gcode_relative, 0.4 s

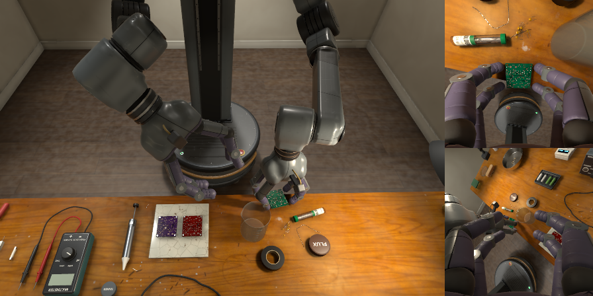R 837 33 1019, 19 64 -74, 58 -69 -44, 59, tips 22 -39 175, 22 39 176, -22 39 176, -22 -39 176. L 760 199 782, 11 1 -99, 22 -97 1, 57, tips 22 38 176, 22 -39 176, -22 -39 176, -22 39 176. Camera 1146 29 1473, -63 2 -77, 2 100 1

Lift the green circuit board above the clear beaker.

T1 G91 G1 X0.0 Y-0.1 Z0.0 A0.0 B0.0 C0.0 S59.8
T2 G91 G1 X0.0 Y0.4 Z-0.5 A0.0 B0.0 C0.0 S45.1
T2 M100 (thumb) 0.0 -5.5 0.1
T2 M100 (index) 0.0 4.3 0.1
T2 M100 (middle) 0.0 4.3 0.1
T2 M100 (ring) 0.0 -7.0 -0.4
